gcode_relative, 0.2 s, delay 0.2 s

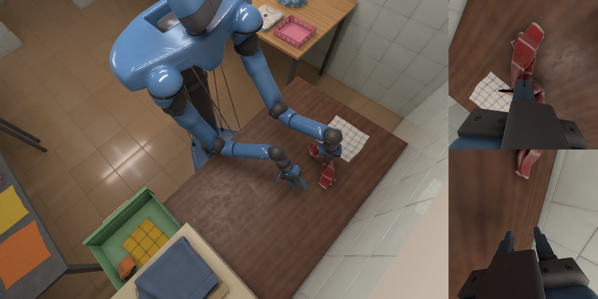R 652 -5 99, 76 0 -64, 61 34 72, 44. L 662 203 112, 17 12 -98, -80 -56 -21, 3. Base. Camera 680 -425 1232, -35 24 -90, 70 71 -8

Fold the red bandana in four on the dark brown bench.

T2 G91 G1 X0.0 Y0.0 Z-0.3 A0.0 B0.0 C0.0 S4.9
